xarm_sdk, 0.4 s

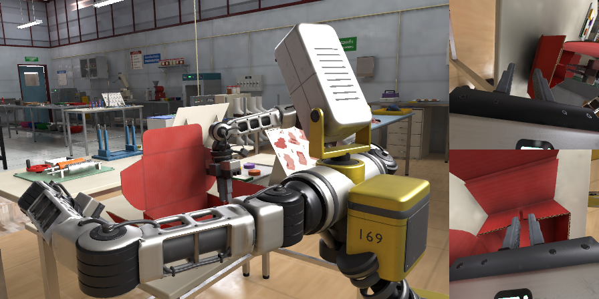R 446 -60 78, -8 2 -100, -100 3 8, 16. L 463 344 83, 22 -72 -66, -2 -68 74, 33. Base. Camera -320 743 432, 68 -71 -18, -73 -68 -3
right.set_servo_cartesian([445.7, -59.6, 78.1, 175.1, 0.7, -91.8])
right.set_gripper_position(126)
left.set_servo_cartesian([463.3, 343.5, 82.9, 131.7, -9.6, 8.5])
left.set_gripper_position(258)
base.move(0.0, 0.0, 0.0)

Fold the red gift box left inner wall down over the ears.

right.set_servo_cartesian([446.5, -61.5, 63.6, 174.8, 0.2, -91.7])
right.set_gripper_position(149)
left.set_servo_cartesian([475.7, 310.8, 49.9, 131.0, -9.5, 8.7])
base.move(0.1, 0.0, 0.0)
